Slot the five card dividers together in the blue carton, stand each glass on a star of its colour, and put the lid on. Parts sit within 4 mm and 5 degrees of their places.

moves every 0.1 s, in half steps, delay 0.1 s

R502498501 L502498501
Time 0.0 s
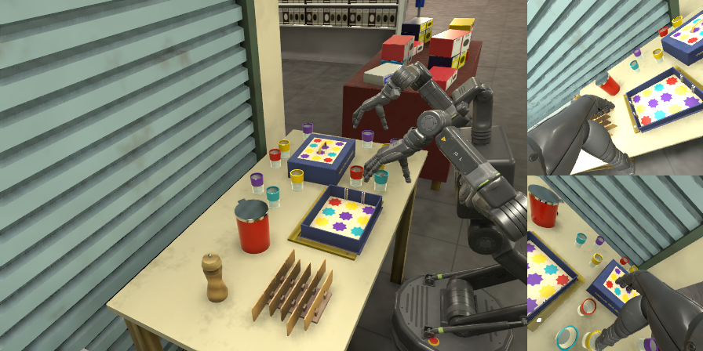C532 R598672609500600500406500535096t515488623i521606624m504606625r487607622l472604602e660645667 L587667507500600500594500466096t515512623i521394624m504394625r487393622l472396602e647660443

hold
Li501500500r500511501l500502501
Li502500500m501500500r500542494l502524507
Li502500500m502500500r502563467l506554496
Lr503550448l507561468
Lr502523457l505538455
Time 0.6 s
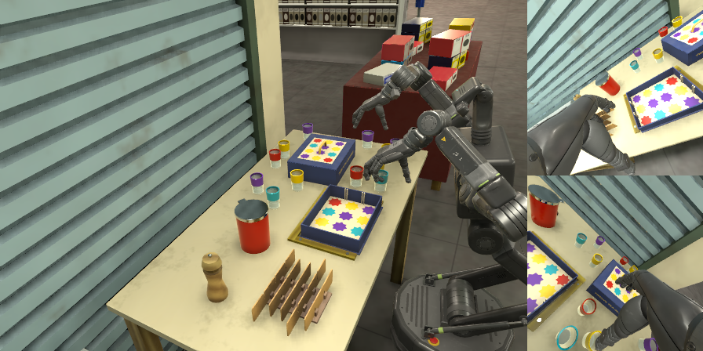C532 R598672609500600500406500535096t515488623i521606624m504606625r487607622l472604602e660645667 L587667507500600500594500466096t515512623i523394624m506394625r489457590l477451597e647660443

Ll501511465
Ll500500486
Lr500500498l500498495
Lr500500498l500499497
Ri501500500r500489501l500498501 Lr500500498
Ri502500500m501500500r500458494l502476507 Lr500500498l501500499
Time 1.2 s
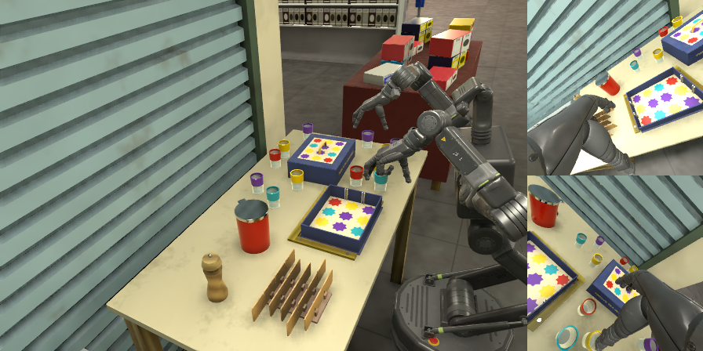C532 R598672609500600500406500535096t515488623i521606624m504606625r487606622l472604602e660645667 L587667507500600500594500466096t515512623i523394624m506394625r490461569l478461561e647660443

Ri502500500m502500500r502437467l506446496 Ll501500499
Rm502500500r503450448l507439468 Lr500500499
Rr502477457l505462455 Lr500499499
Rl501489465
Rl500500486 Lr500499499
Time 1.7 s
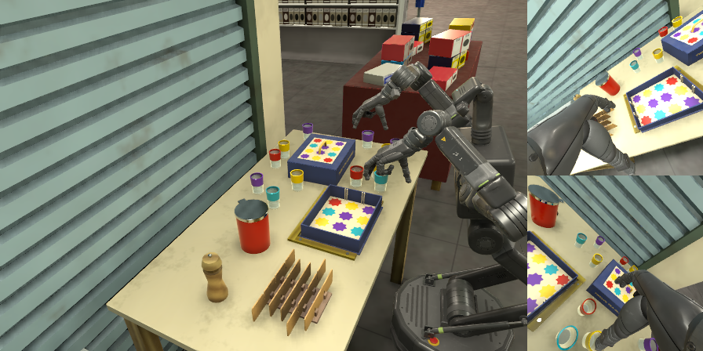C532 R598672609500600500406500535096t515488623i523606624m506606625r490539571l479538566e660645667 L587667507500600500594500466096t515512623i523394624m506394625r490460567l479461560e647660443

Rr500500498l500502495
Rr500500498l500501497 B502504505
Rr500500498 B508513518
Rr500500498 B515526535
Rl501500499 B521539550
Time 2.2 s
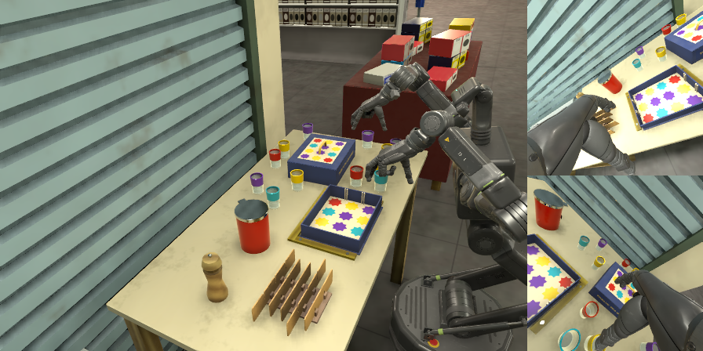C532 R595672604500600499405500531096t515488623i523606624m506606625r490539568l478539560e656645665 L588666502500600500595500469096t515512623i523394624m506394625r490460566l479461560e648661441

B526548561
Rr500501499 B528551565
B527552566
Rr500501499 B524547560
B520538551
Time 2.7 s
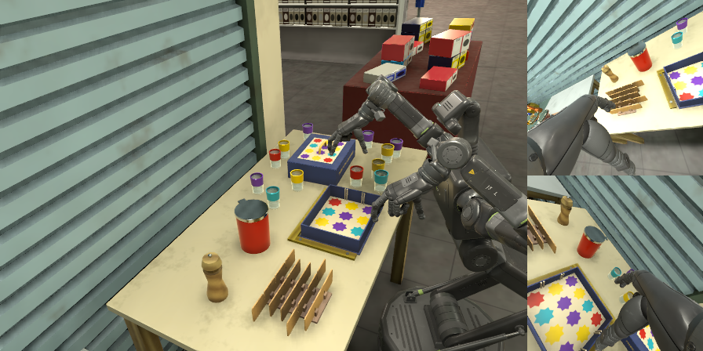C532 R566672557501600500400501509096t515488623i523606624m506606625r490540567l479539560e615645633 L582668455501600500600499491096t515512623i523394624m506394625r490460566l479461560e656661413

B515527536
B508514519
hold
hold
hold
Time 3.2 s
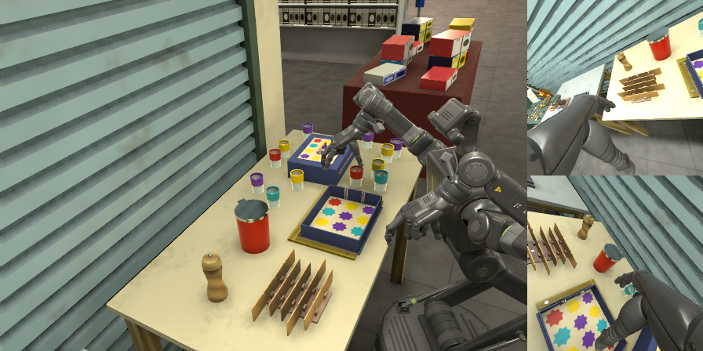C532 R559672539500600500400500500096t515488623i523606624m506606625r490540566l479539560e597645615 L585667439500600500600500500096t515512623i523394624m506394625r490460566l479461560e663660400

hold
hold
hold
hold
R502498508
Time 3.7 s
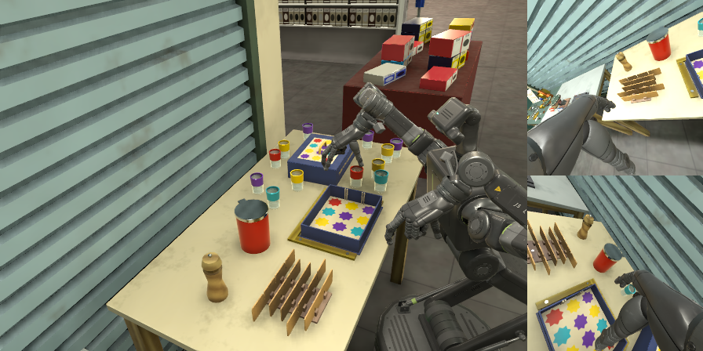C532 R559672538500600500400500500096t515488623i523606624m506606625r490540566l479539560e597645614 L585668438500600501600500500096t515512623i523394624m506394625r490460566l479461560e663661400

hold
hold
R500494500
R502474501
R501448503
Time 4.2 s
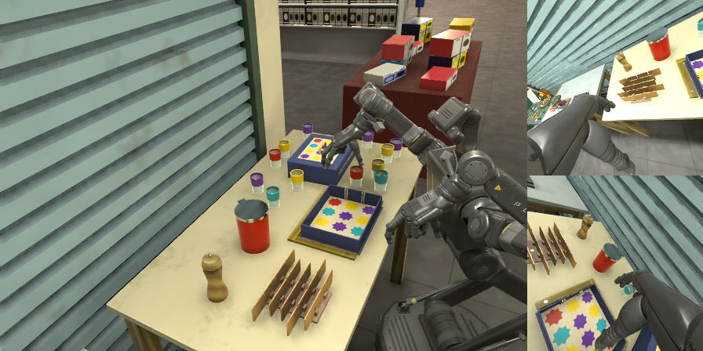C532 R559671539500600500400500500096t515488623i523606624m506606625r490540566l479539560e597644614 L585667439500600500600500500096t515512623i523394624m506394625r490460566l479461560e663661400

R500424512
R495416523
R484426549
R472444575e519496531
R463464597e519510549
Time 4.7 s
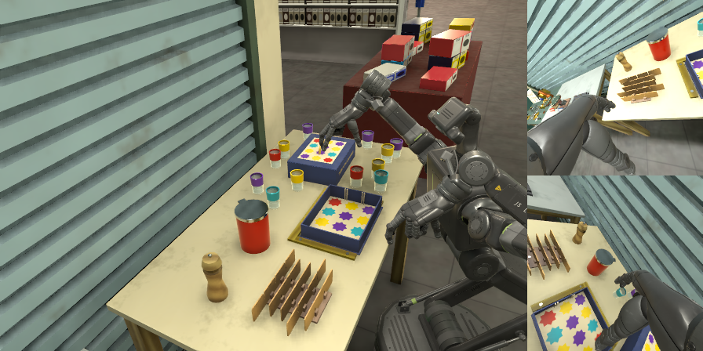C532 R556654547500600500400500500096t515488623i523606624m506606625r490540566l479539560e601641615 L585667439500600500600500500096t515512623i523394624m506394625r490460566l479461560e663660400

R459476607e515518554
R458486608e511526554
R456486607e513524551
R458488608e514522546
R459488607
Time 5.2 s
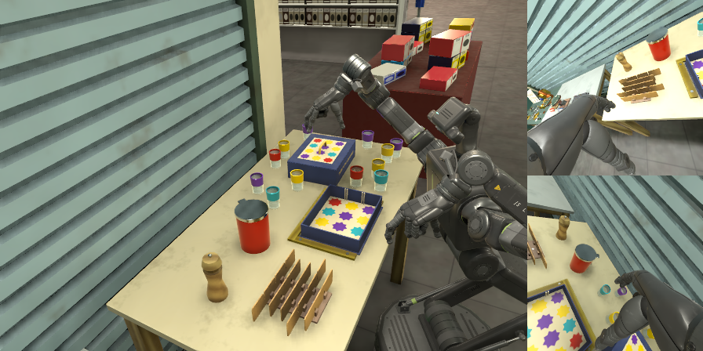C532 R547650570500600500400500500096t515488623i523606624m506606625r490540566l479539560e604645626 L585667439500600500600500500096t515512623i523394624m506394625r490460566l479461560e663661400

R461488603
R465488594
R473490573
R483494546
R492496524
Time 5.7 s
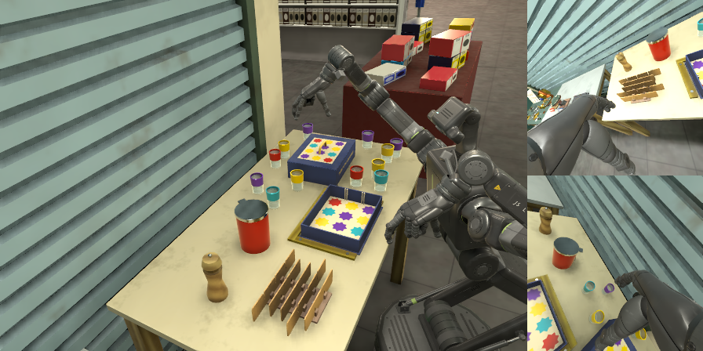C532 R539647591500600500400500500096t515488623i523606624m506606625r490540566l479539560e606649633 L585667439500600500600500500096t515512623i523394624m506394625r490460566l479461560e663661400

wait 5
R502498501
hold
hold
R502498501
L501496498
L501494494501502503500
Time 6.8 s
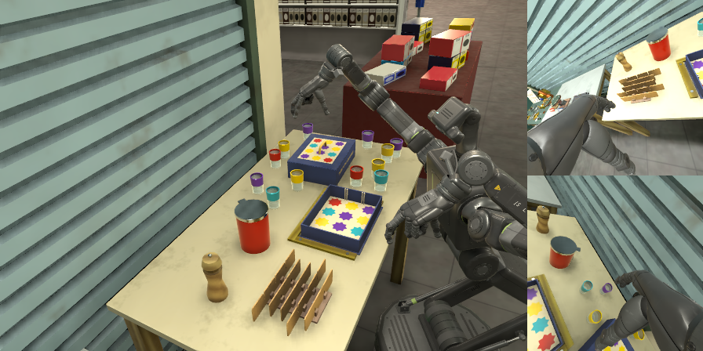C532 R538647593500600500400500500096t515488623i523606624m506606625r490540566l479539560e606650634 L585667439500600500600500500096t515512623i523394624m506394625r490460566l479461560e663661400

L503490488501502506500
L503488483502504508500e507520493
R502498501 L503484476503504511500e510522492
L504482472504506512500e509530489
L504480467503508514500e506536487
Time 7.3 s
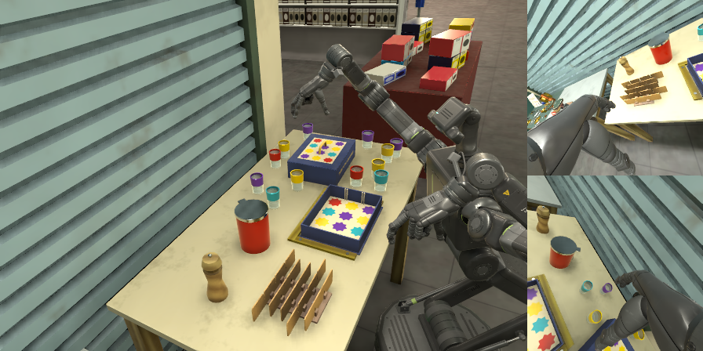C532 R538647593500600500400500500096t515488623i523606624m506606625r490540566l479539560e606650634 L585664434493600503600507497096t515512623i523394624m506394625r490460566l479461560e664666398

L503480462504510517500e502544485
L502480459503510518500e500546486
L502478456502512520500e495550485
L500480455501512522500e490550486
L495480455501514524500e485554486
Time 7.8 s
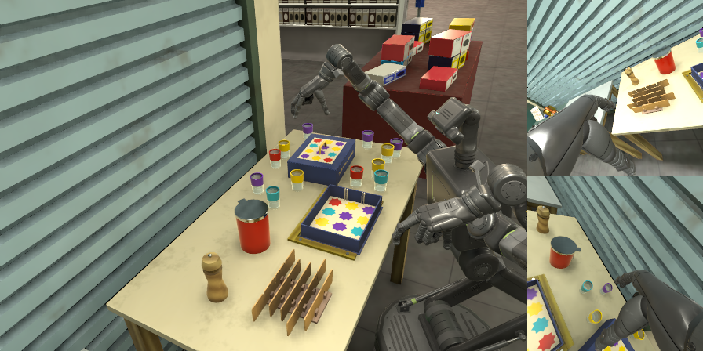C532 R538647593500600500400500500096t515488623i523606624m506606625r490540566l479539560e606650633 L584660424478597506597523488096t515512623i523394624m506394625r490460566l479461560e664677395

L492480457500516526500e477554488
L488478459497518527500e464554489
L485480464495520527500e457550490
L479476470492522528500e451544495
L472474478492522528500e446536499
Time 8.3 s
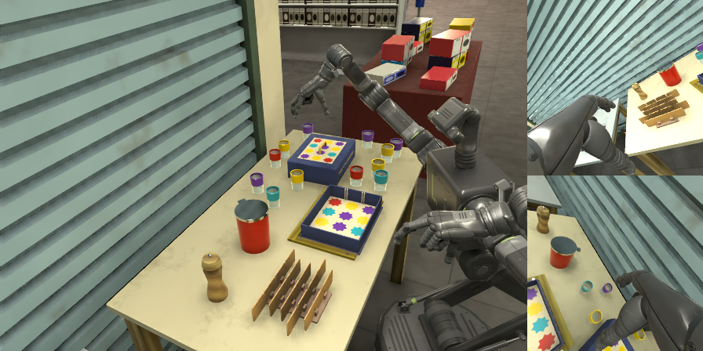C532 R538647593500600500400500500096t515488623i523606624m506606625r490540566l479539560e606650633 L580655414457590510586544473096t515512623i523394624m506394625r490460566l479461560e655690392

Re502500501 L465470485489522529500e435530502
L457466494488524530500e426524505
L442466506487528528500e413510511
L416472521492530521500e403500519
L387484540497532508500e392484529
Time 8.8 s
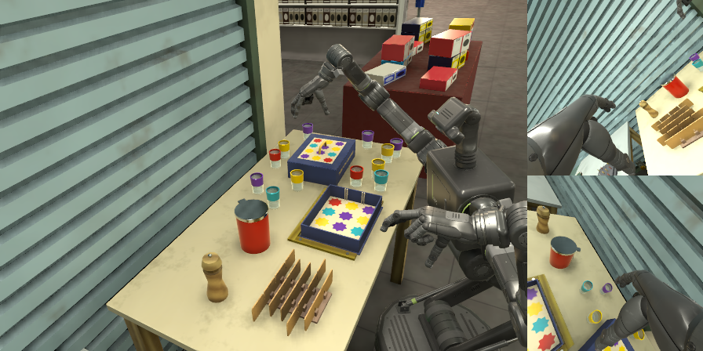C532 R538647593500600500400500500096t515488623i523606624m506606625r490540566l479539560e606650634 L569648412442580513568557454096t515512623i523394624m506394625r490460566l479461560e640694394

L364504563506530494500e391480538
L353528580510528480500e397472544
L356548591511522471500e408476549
L362560596510518466500e411472555
L375566598508512465500e422474557
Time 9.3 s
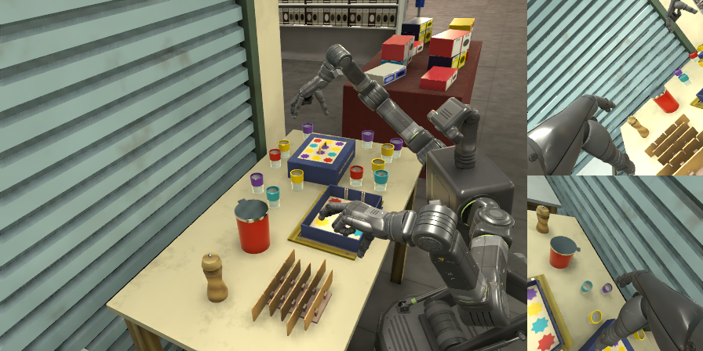C532 R538647593500600500400500500096t515488623i523606624m506606625r490540566l479539560e606650634 L536654430457585530562552442096t515512623i523394624m506394625r490460566l479461560e615689403

L387570597502508466500e427472560
L399570593499502468500e434468560
L412566584495498471500e443466561
L423558574493494474500e449462563
L435554563489492476500e455464564
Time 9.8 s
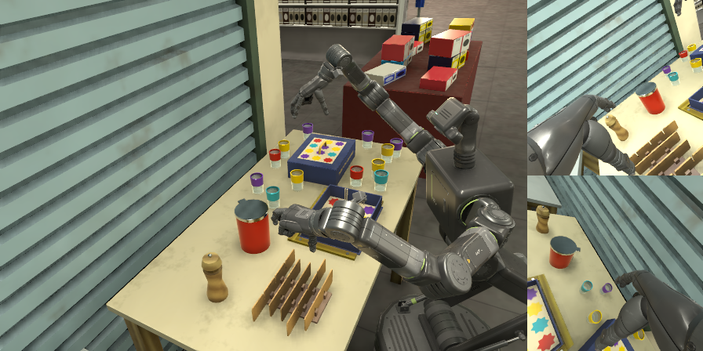C532 R538647593500600500400500500096t515488623i523606624m506606625r490540566l479539560e606650634 L511671452483593531571534438096t515512623i523394624m506394625r490460566l479461560e597681418

L445546553486492482500e461464563
L455538542483490485500e467468560
L460526534483488489500e472466556
L466518524484488492500e477472556
L472510518484488495500e482472552
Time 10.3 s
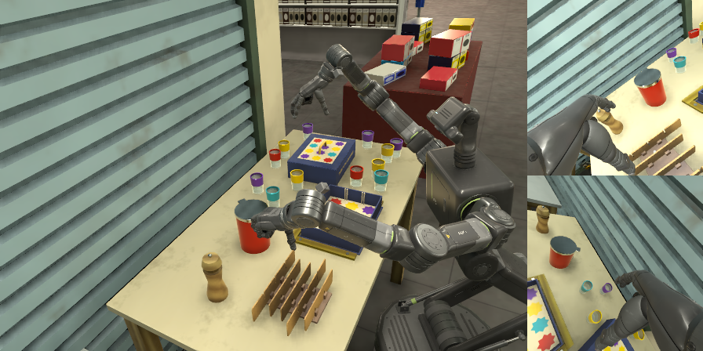C532 R538647593500600500400500500096t515488623i523606624m506606625r490540566l479539560e607650634 L497681463496598517580514442096t515512623i523394624m506394625r490460566l479461560e587671436

L476506511485488498500e486476545
L481502507487490499500e491480541
L486498503488490500500e489480536
L489492503490492501500
L494492501492494502500
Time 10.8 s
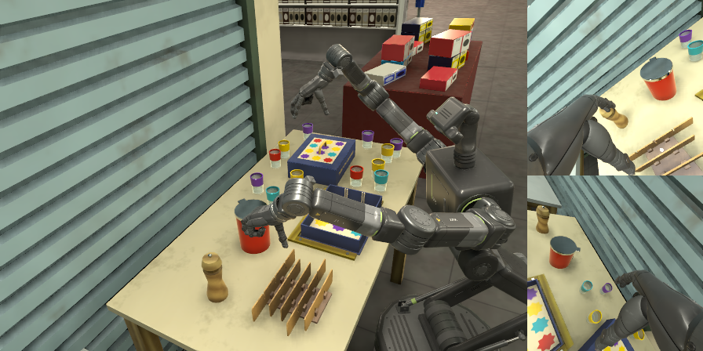C532 R538647593500600500400500500096t515488623i523606624m506606625r490540566l479539560e607650634 L493682465496600507585507448096t515512623i523394624m506394625r490460566l479461560e585666444

L497494501493496500500
L500496500
hold
L503498499499500502500
hold
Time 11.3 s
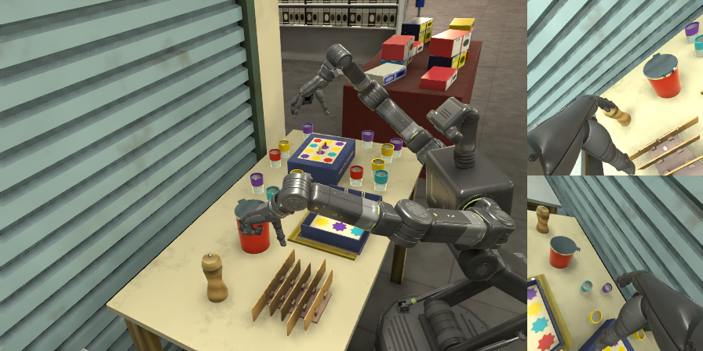C532 R538647593500600500400500500096t515488623i523606624m506606625r490540566l479539560e606650634 L491682465496600503586505449096t515512623i523394624m506394625r490460566l479461560e584664448

hold
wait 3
L506496499
hold
hold
L506498499
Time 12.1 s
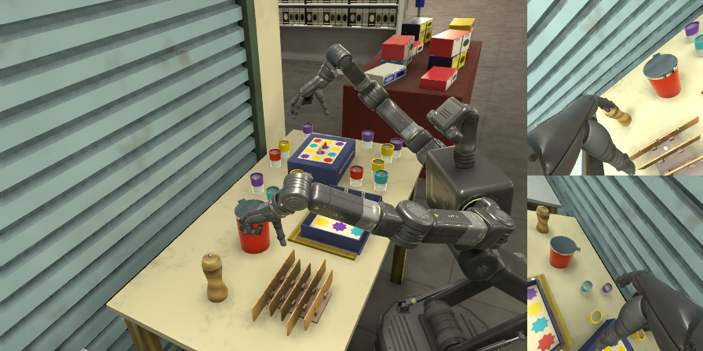C532 R538647593500600500400500500096t515488623i523606624m506606625r490540566l479539560e606650634 L492681465496600502586505449096t515512623i523394624m506394625r490460566l479461560e585664447

hold
hold
L503522502t500495501i500509501m500506500
L503546502t500489501i500514501m500511500
L503568499t500489501i501514500m500512500
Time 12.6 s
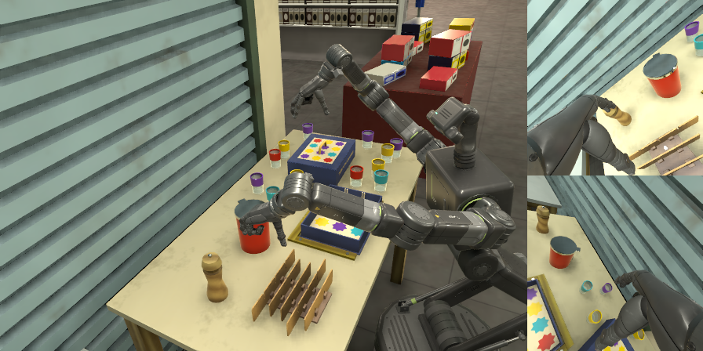C532 R538647593500600500400500500096t515488623i523606624m506606625r490540566l479539560e607650634 L492684465495600502586505449095t515509624i523400625m506397625r490460566l479461560e585667442

L503572499502498501500t500487500i501511500m500512500e508536453
L503574499t500488500i500512500m500512500e509534459
L504574500t500488500i500513500m500512500e508534465
L504576500t500487500i500512500m500512500e503536473
L502572501t500489500i500512500m500512500
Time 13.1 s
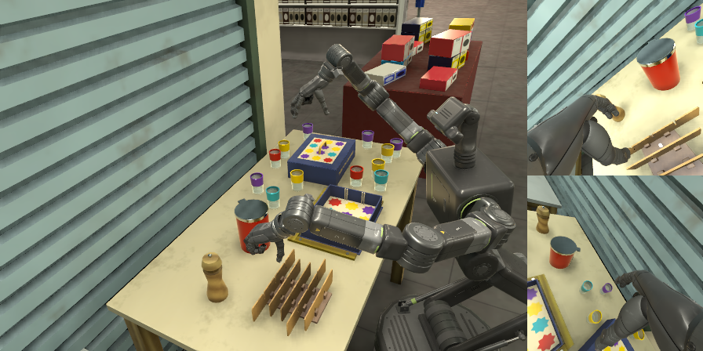C532 R538647593500600500400500500096t515488623i523606624m506606625r490540566l479539560e606650634 L492700465495600503586505450059t515491624i524419625m506415625r490460566l479461560e587674434

L503572499t500490500i500512500m500512500
L503572499t500491500i500512500m500512500
L503558499t500490500i500505500m500512500
L502542501t500490500i500506500m501507500
L502520501t500490500m500505500
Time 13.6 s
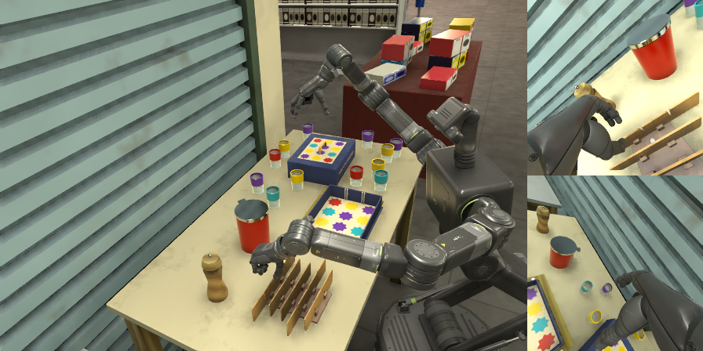C532 R538647593500600500400500500096t515488623i523606624m506606625r490540566l479539560e607650634 L492718465495600503586506450025t515476624i524437626m506434626r490460566l479461560e588682429

L503506499t500497499i499504499m500503499
Lt501487496i499508498m500509497r500500497l500500498
Lt500499500i500501500m500501500r500500499l500501500
Lt501491498i500504499m500503499r500500499l500500499
Lt499505502i500496501m500497502r500500501l500500501
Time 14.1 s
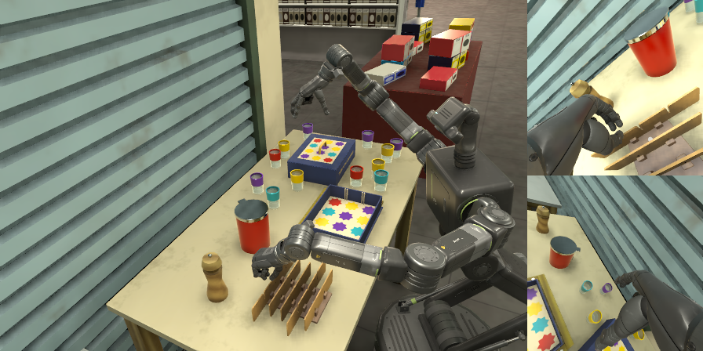C532 R538647593500600500400500500096t515488623i523606624m506606625r490540566l479539560e607650634 L492721465495600503586506450003t516462622i523444624m506443624r490460565l479461559e589684428

Lt499503501i500497501m500498501r500500501
hold
hold
L503514499
L501528498
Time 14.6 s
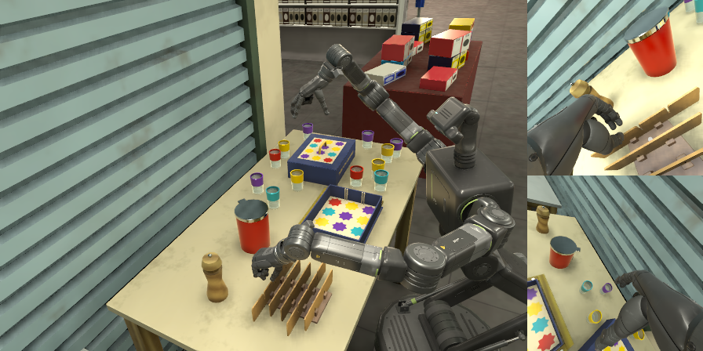C532 R538647593500600500400500500096t515488623i523606624m506606625r490540566l479539560e607649634 L492721465495600503586506450010t515466624i523441626m506440625r490460566l478461559e589684428

L502536497
L501526498500500500500
L503522499e500504500
L502516501
L502510501
